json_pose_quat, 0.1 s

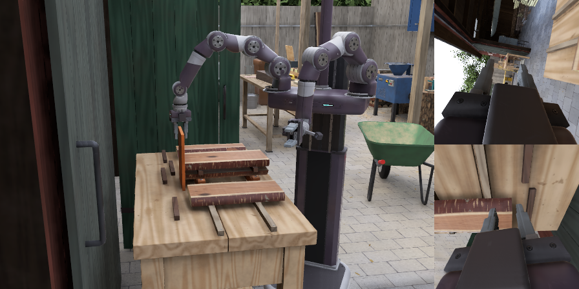R 302 -579 129, 0 0 -100, 68 -73 0, 36. L 530 1 234, 100 1 0, 0 0 -100, 46. Base. Camera 2042 398 630, -88 -40 -26, -41 91 0
{"right": {"position": [0.302, -0.579, 0.129], "rotation": [0.001, 0.931, 0.366, -0.001], "gripper": 0.036}, "left": {"position": [0.530, 0.001, 0.234], "rotation": [0.503, -0.504, 0.497, -0.496], "gripper": 0.046}, "base": [0.000, 0.000, 0.000]}

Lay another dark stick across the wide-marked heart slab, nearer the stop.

{"right": {"position": [0.293, -0.638, 0.100], "rotation": [0.040, 0.946, 0.322, 0.013]}, "left": {"position": [0.530, 0.000, 0.234]}}
